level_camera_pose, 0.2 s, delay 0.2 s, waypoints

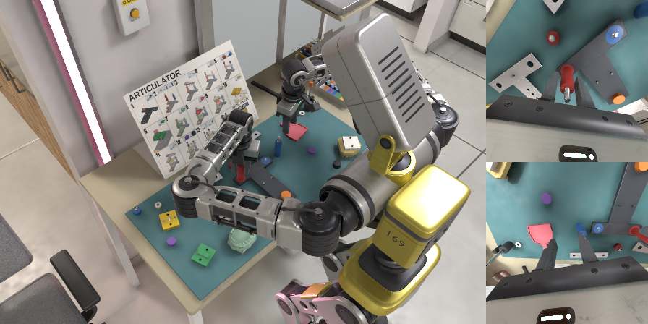R 144 1004 987, 1 100 0, -53 1 -85, 40. L -13 1067 856, 0 100 0, 98 0 -19, 31. Base. Camera 1138, 0 77 64, 100 1 0
R536751497501600500447501415040 L497767464500600500598500481031 B500500500

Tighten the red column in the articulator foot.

R536751497501600500446500416039 L497767464500600500572500569031
